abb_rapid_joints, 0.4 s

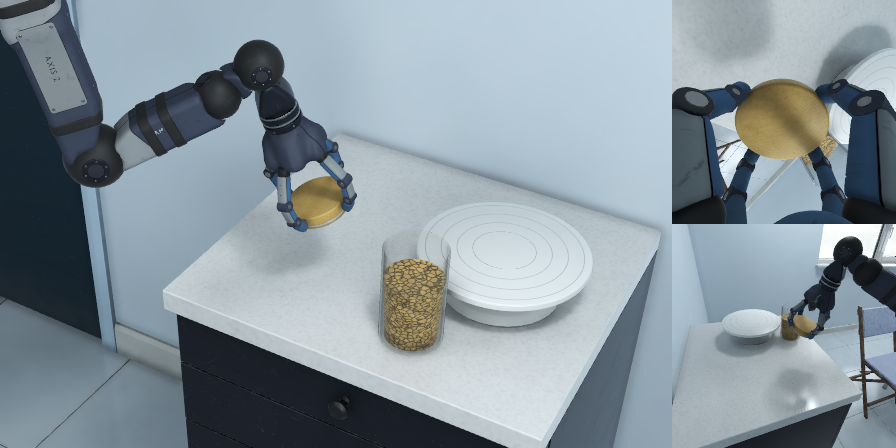R joints -41 5 120 1 -105 42, 295 255 171, 26 23 -94, 97 -7 25, 92, tips 0 -57 146, 53 1 146, 0 51 146, -54 2 146. Torso joints 640. Base. Camera 1011 -977 1131, -40 71 -58, 87 50 2
MoveAbsJ [-40.8,5.3,119.6,0.8,-104.8,42.3], vmax, fine, tool0;
g_MoveTo 91.9;
Set_thumb [0.0,-56.7,146.4];
Set_index [53.5,0.7,146.4];
Set_middle [-0.2,51.2,146.3];
Set_ring [-54.1,1.7,146.4];
Set_torso [639.9];
Set_base [0.0,0.0,0.0];

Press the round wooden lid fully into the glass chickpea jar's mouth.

MoveAbsJ [-32.3,19.6,109.0,0.1,-111.2,34.9], vmax, fine, tool0;
g_MoveTo 77.0;
Set_thumb [0.0,-18.7,136.4];
Set_index [1.0,0.3,125.7];
Set_middle [0.0,0.5,124.8];
Set_ring [-2.1,-3.3,126.4];
Set_base [0.0,0.1,0.0];
